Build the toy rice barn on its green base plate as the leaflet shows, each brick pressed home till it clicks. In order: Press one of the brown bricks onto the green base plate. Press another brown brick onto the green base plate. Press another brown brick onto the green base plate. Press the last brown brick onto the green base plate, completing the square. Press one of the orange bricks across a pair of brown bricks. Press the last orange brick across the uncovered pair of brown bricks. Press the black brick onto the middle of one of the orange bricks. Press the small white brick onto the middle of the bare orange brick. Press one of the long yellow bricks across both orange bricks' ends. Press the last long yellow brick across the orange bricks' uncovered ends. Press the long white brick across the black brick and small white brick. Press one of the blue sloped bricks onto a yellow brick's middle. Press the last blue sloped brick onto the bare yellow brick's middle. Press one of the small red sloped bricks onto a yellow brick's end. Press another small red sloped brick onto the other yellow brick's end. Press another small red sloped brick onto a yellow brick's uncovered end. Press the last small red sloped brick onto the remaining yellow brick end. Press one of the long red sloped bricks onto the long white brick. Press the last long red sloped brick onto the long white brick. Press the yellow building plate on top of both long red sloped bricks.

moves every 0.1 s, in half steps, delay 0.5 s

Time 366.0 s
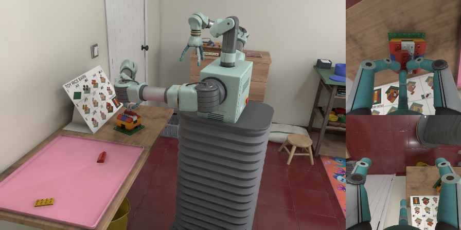C526 R537618687500600500431500428142t500418647i571541647m429541647e603580693 L447671615500600500493500400017t500517632i513491632m487491632e454618545

L467514352500554500500i500501500
L468530350500554500500t500499500i499501500m501501500
L467544352500554500500
L466556354499552498500
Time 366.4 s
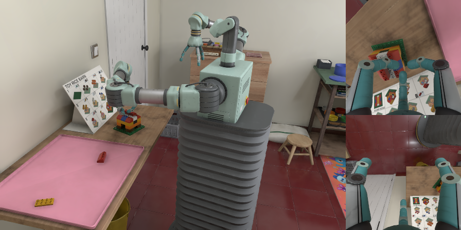C526 R537618687500600500431500428142t500418647i571541647m429541647e603580693 L441669595500600500469500405019t500518632i515490633m485490633e449615525

L468558363500548500500
L474554384500540500500
L481546406500532500500
L488536439498522501500
